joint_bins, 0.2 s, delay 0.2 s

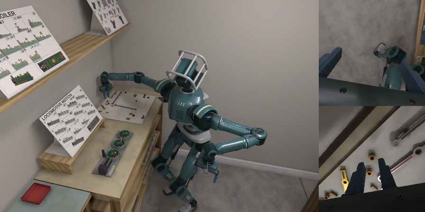R joints 72 82 -69 50 -94 91 -137, 353 -713 62, 0 0 -100, -97 -24 0, 26. L joints 90 122 -100 141 -98 84 -135, 189 420 33, 0 0 -100, 42 -91 0, 110. Torso joints 356. Base. Camera 936 1023 1107, -47 -70 -54, -84 54 2

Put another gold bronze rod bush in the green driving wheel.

128 127 128 127 128 128 128 59 128 128 128 128 128 128 128 255 128 128 128 128
